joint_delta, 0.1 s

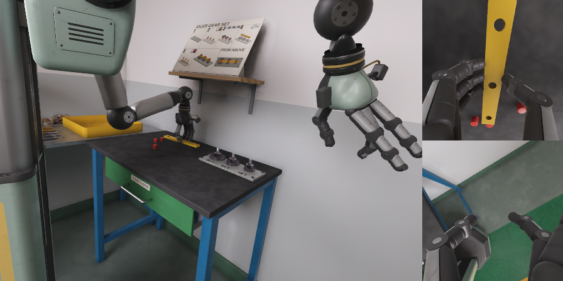R joints 118 87 -115 126 -73 -14 -138, 477 -426 1066, 42 -3 -91, -9 -100 -1, 50, tips 0 -35 145, 23 102 129, 0 33 147, -23 103 129. L joints 10 -4 28 103 -25 -108 22, 486 367 854, 5 1 -100, -89 -44 -5, 25, tips 0 23 144, 23 -20 146, 0 -20 146, -23 -21 146. Torso joints 816. Base. Camera 36 -644 1153, 51 82 -25, 86 -49 11

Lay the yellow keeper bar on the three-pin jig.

R500500500500500500500501t500500500i500501500m500500500r500500500 L510500486503502496507485t500490497i500507498m500507498r500503499 B500500500
